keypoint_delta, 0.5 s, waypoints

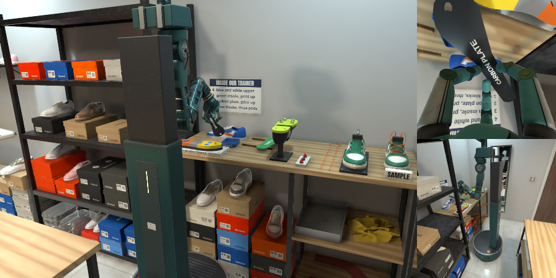R 16 393 1826, 10 82 56, -78 -29 56, 32, tips 0 -21 152, 25 15 154, -19 11 152. Base. Camera 559, -1 27 96, 100 3 0

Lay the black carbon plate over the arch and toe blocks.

R456523508465525438473549395t500501499i491495497m504498498
